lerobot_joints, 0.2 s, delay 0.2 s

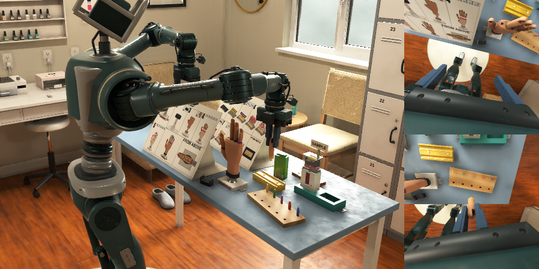R joints 108 42 -114 86 104 -81 15, 521 -249 260, -1 -1 -100, 43 -90 0, 16. L joints 112 29 -90 118 -68 91 -79, 336 65 356, 0 0 -100, 21 -98 0, 110. Torso joints 495. Base. Camera -262 -1443 806, 38 86 -35, 92 -40 1
{"right_j1.pos": 107.9, "right_j2.pos": 41.6, "right_j3.pos": -113.7, "right_j4.pos": 85.6, "right_j5.pos": 104.3, "right_j6.pos": -80.7, "right_j7.pos": 14.7, "right_grip.pos": 15, "left_j1.pos": 111.7, "left_j2.pos": 29.5, "left_j3.pos": -90.0, "left_j4.pos": 117.9, "left_j5.pos": -68.1, "left_j6.pos": 90.6, "left_j7.pos": -79.2, "left_grip.pos": 100, "t1.pos": 494.7, "forward.pos": 0.0, "left.pos": 0.0, "turn_left.pos": 0.0}

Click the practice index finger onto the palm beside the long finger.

{"right_j1.pos": 114.6, "right_j2.pos": 32.3, "right_j3.pos": -113.5, "right_j4.pos": 85.6, "right_j5.pos": 111.9, "right_j6.pos": -83.4, "right_j7.pos": 51.6, "right_grip.pos": 0, "left_j1.pos": 111.7, "left_j2.pos": 29.5, "left_j3.pos": -90.0, "left_j4.pos": 117.9, "left_j5.pos": -68.2, "left_j6.pos": 90.6, "left_j7.pos": -79.2, "left_grip.pos": 100, "t1.pos": 494.9, "forward.pos": 0.2, "left.pos": 0.0, "turn_left.pos": 0.0}
